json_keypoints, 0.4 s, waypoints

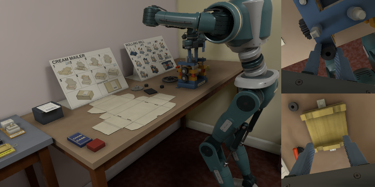R 449 -319 161, 0 0 -100, -100 0 0, 54. L 282 60 179, 0 0 -100, -60 -80 0, 25. Base. Camera -399 1211 471, 67 -66 -34, -73 -68 -10
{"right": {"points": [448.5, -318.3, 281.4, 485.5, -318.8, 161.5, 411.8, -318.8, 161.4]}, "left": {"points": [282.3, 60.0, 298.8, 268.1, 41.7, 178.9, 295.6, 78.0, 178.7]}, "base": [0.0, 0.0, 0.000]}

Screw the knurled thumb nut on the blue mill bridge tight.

{"right": {"points": [448.7, -318.4, 282.4, 485.3, -319.0, 162.3, 411.6, -318.7, 162.5]}, "left": {"points": [283.0, 58.6, 299.3, 270.9, 58.8, 179.5, 291.4, 60.0, 179.2]}, "base": [0.1, -0.1, 0.000]}
